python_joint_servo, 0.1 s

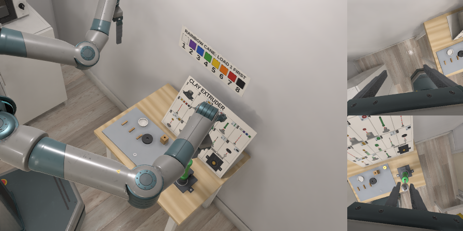R joints 85 52 -87 80 -93 89 -138, 677 -424 288, 0 0 -100, -23 -97 0, 32. L joints 66 -24 51 87 -64 -115 -50, 675 308 310, 0 0 -100, 0 -100 0, 128. Torso joints 808. Base. Camera 146 -857 1434, 39 44 -81, 85 -51 13
right.servo_j([1.481, 0.901, -1.512, 1.401, -1.626, 1.546, -2.407])
right.gripper.move(0.032)
left.servo_j([1.155, -0.410, 0.889, 1.515, -1.116, -2.014, -0.867])
left.gripper.move(0.128)
torso.move(0.808)
base.move(0.000, 0.000, 0.000)

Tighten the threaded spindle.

right.servo_j([1.482, 0.900, -1.511, 1.398, -1.625, 1.548, -2.485])
right.gripper.move(0.018)
